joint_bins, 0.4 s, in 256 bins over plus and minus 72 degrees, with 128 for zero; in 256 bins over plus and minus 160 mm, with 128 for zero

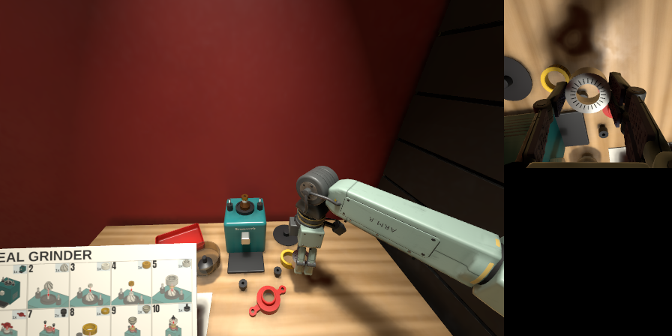R joints 65 106 -78 125 -70 90 140, 601 5 114, 0 1 -100, -98 -21 0, 53. Torso joints 600. Base. Camera 242 30 578, 83 29 -47, 33 -94 0

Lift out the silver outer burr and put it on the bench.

132 120 111 135 111 118 138 93 128 128 128 128
